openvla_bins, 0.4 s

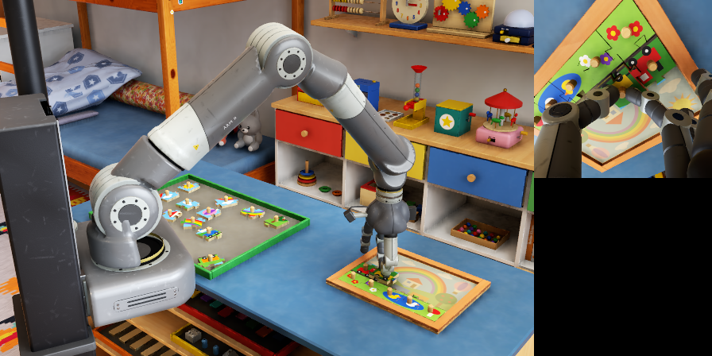R 280 208 1542, 2 92 39, -5 -39 92, 6, tips 0 -17 175, 30 95 176, 0 12 178, -30 94 176. Base. Camera 845, -2 -92 -39

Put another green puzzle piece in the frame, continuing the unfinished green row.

128 134 131 128 128 128 0 128 128 128 128 128 128 128 128 128 128 128 128 128 128 128
